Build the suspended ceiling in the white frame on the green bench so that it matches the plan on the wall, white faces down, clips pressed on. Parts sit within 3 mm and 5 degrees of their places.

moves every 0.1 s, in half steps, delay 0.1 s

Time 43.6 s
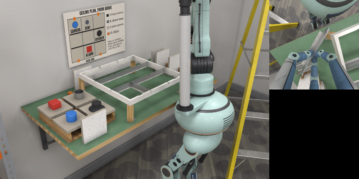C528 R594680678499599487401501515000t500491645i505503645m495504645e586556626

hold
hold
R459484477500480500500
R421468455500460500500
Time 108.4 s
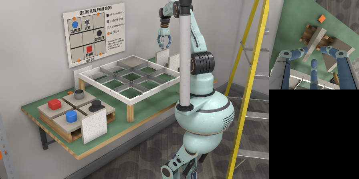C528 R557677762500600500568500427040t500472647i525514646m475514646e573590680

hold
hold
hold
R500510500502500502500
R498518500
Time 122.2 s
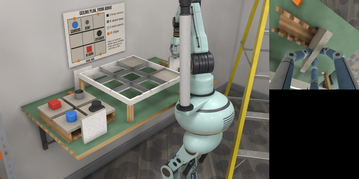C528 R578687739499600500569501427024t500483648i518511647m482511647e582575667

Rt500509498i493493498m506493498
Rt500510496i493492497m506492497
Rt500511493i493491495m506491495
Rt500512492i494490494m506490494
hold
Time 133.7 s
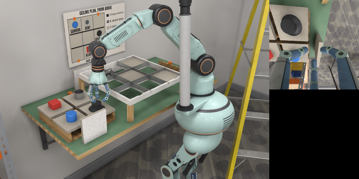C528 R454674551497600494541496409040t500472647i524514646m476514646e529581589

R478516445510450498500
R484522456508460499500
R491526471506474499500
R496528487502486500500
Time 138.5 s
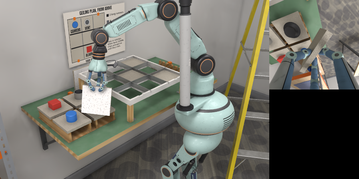C528 R454659556491598484492483402020t500483647i516510646m484510646e538573597

R500492522491528497500
R500482545483556495500
R497480555481566493500
R497482555480568491500
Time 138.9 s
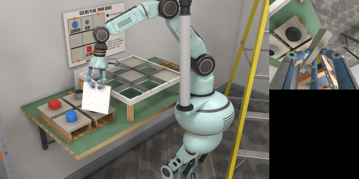C528 R454657563489597479466476409020t500483647i516510646m484510646e540571600

R497484553478568492500
R501486553478568490500
R507484554476566490500
R513482553476564490500
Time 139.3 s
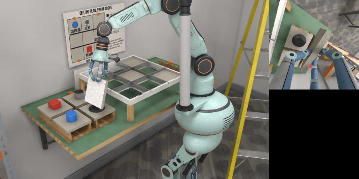C528 R454653575481593469421467448020t500483647i516510646m484510646e546566609

R520482553474564490500
R526482554474564490500
R530482556472564489500
R530482556470562489500
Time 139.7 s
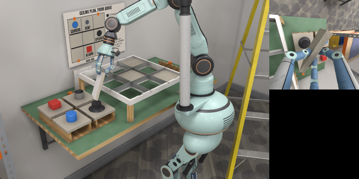C528 R458650586473588462406467492020t500483647i516510646m484510646e554563614

R528484554467562487500
R528486554465560486500
R527490552465558484500
R525492552462558482500
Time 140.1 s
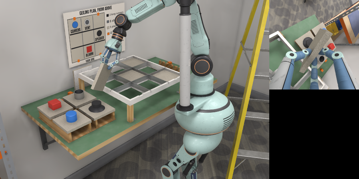C528 R464646599461580455413485548020t500483647i515511646m484510646e567558618

R521494553460556483500
R520496553460552481500
R520500553458552479500
R518504554458550479500
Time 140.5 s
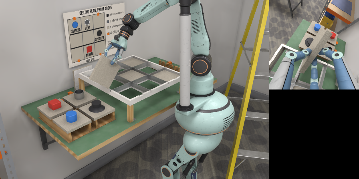C528 R468645609453573450436512576020t500483647i515511646m484510646e570558620

R518510554457548477500
R518516556455548475500
R518522558453546476500
R521526559451546476500
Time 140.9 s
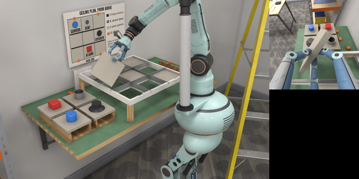C528 R472648623445563444477553582020t500483647i515511646m484510646e569559625

R520528557451544474500
R520532557451540474500
R518536556449538474500
R516540554451534476500
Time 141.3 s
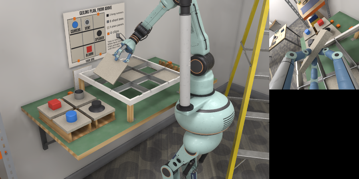C528 R476654636439552441513581557020t500483647i515510646m484510646e564562633

R514548546458528479500
R510552537466522482500
R505546519482512489500
R503538508493504495500
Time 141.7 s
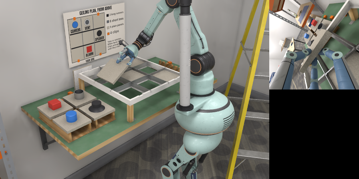C528 R478665644435545439532589532020t500483647i515510646m484510646e557568644

R502520500
R500508500
hold
hold
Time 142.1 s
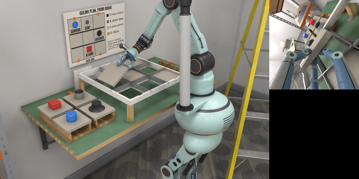C528 R478668644435545439533589532020t500483647i515510646m484510646e556570645

hold
R500518500497502507500
R500540502494502511500
R501548504494500511500
R500542502493500509500
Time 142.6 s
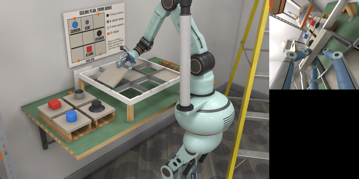C528 R478673644433541438528591529020t500483647i515510646m484510646e552575651

R500534498
R500526498496500503500
R500514498496500503500
hold
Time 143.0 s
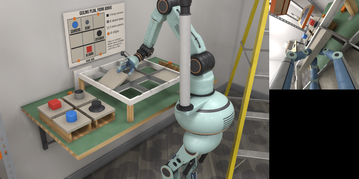C528 R478679644432536437525593527020t500483647i515510646m484510646e548579655

hold
R500500500
Rt500501500i501499501m499500501
Ri501500500m500499500
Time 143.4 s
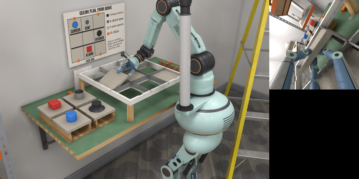C528 R478680644431535436525593526020t500483647i515510646m484510646e548580655

Rt500499500i501500500m499500500
Rt500498499i503501499m497501499
Rt500496499i504502500m495502500
Rt500489499i510504500m490504500
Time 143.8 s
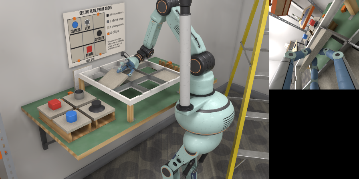C528 R478680644431535436525594526025t500480647i517512646m483512646e548580656

Rt500492499m492503500
Rt500495500i505502500m495502500
R505504503502500500500i502500500
R510508508504500497500
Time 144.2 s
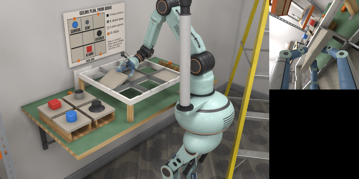C528 R478680644431536437525593526042t500472646i525516646m474515646e548580656

R512508510503500495500
R512504510503500495500m501499500
R510502508505500495500
R507502507505500495500i501499501
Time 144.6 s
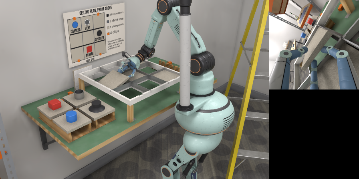C528 R481681646432539438527592528042t500471647i525515646m475515646e549580656

R505502505505500495500
R503500504503500495500
R503500504503500495500i499500500
R503500504504500497500
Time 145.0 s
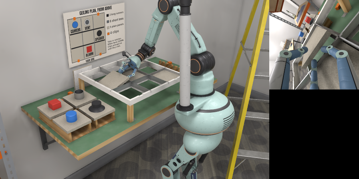C528 R482682647434544439531590532042t500471647i526515647m475514646e550578655

R505500503504500497500
R505500503503500495500
R507494505505500493500
R507490507507500493500i498499499
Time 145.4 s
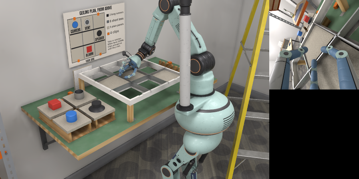C528 R482682648435547440533588534042t500471647i526515647m475514646e551577654

R507492507505500495500
R503496504504500497500i499499500
hold
hold
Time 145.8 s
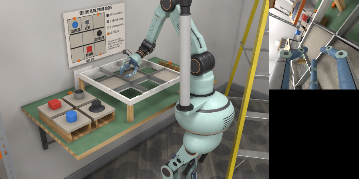C528 R484680649437551442536586537041t500471647i524514647m475514646e553574652

hold
hold
R500482500
R500464500
R502462498
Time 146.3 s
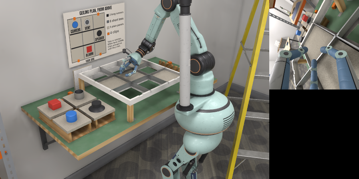C528 R483678649436551442536586537041t500471647i524514647m475514646e554573651

R502470498
R500484500
hold
hold
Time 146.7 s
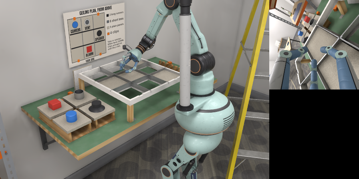C528 R484673649437551442536586537041t500471647i524514647m475514646e557570647

hold
hold
B500504500
B501510500
B502517499
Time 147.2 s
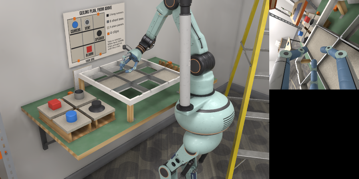C528 R484673649436551442536586537041t500471647i524514647m475514646e557570647

B503524499
B503529499
B504532499
B504533499
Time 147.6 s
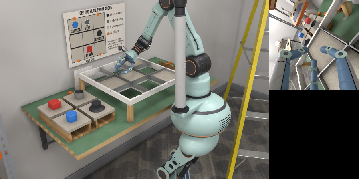C528 R474673642436551442536586536041t500471647i524514647m475514646e546570639

R498500500 B504532499
B503530499
B503527499
B503522499
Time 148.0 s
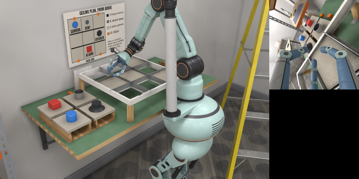C528 R463673634436551443536586536041t500471647i524514647m475514646e536570631

B502516499
B501509500
hold
hold
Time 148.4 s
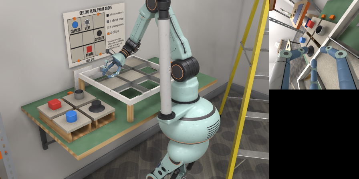C528 R458673630436551443536586536041t500471647i524514647m475514646e532570628

hold
hold
hold
hold
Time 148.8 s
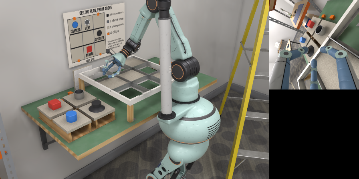C528 R459673631436551443536586536041t500471647i524514647m475514646e532570628

hold
R497500505511492506500
R490498512524484512500
R485498517536478518500
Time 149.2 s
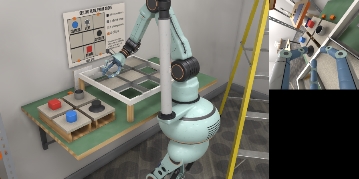C528 R458673631436552443534585540041t500471647i524514647m475514646e532570628

R483496521547472522500
R483496521551466524500
R480496524553462525500
R480498524551462524500
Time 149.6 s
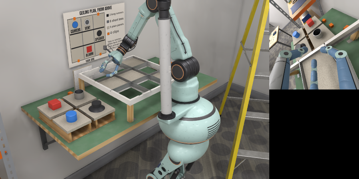C528 R454672636440561448505567574041t500471647i524514647m475514646e532569626

R478498524551460524500
R480498524550460522500
R480498524550458520500
R480498524550456520500
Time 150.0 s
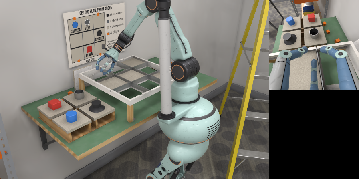C528 R450672641443569455470533590041t500471647i524514647m475514646e531569625

R480498524550456518500
R480498524548454518500
R481498522547454516500
R481498522547454514500
